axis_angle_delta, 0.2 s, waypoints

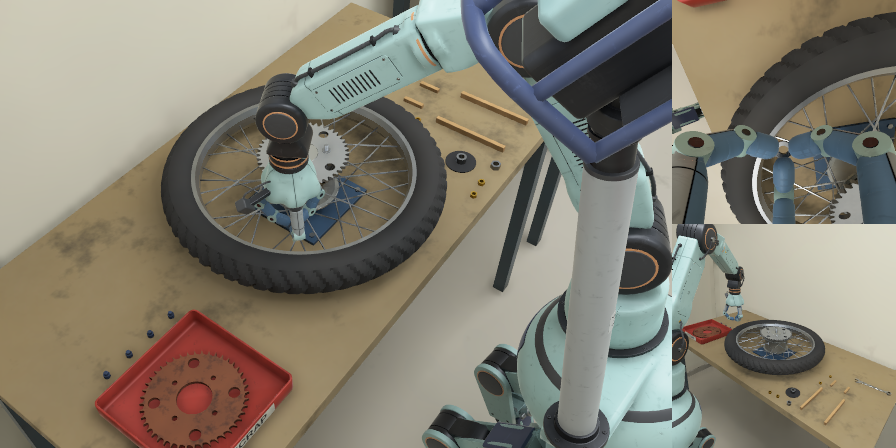R 407 231 178, 1 0 -100, 81 -59 1, 11, tips 0 -14 132, 12 6 132, -12 7 132. Base. Camera -168 777 1083, 44 -49 -75, -76 -66 -1

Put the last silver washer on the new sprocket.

position: 4.3 -3.6 0.4; rotation: 0.00 0.00 1.00 5.5; gripper: 0.0; thumb: 0.0 0.2 -0.1; index: -0.4 -0.2 -0.2; middle: 0.4 -0.2 -0.2
base: 0.0 0.0 0.0
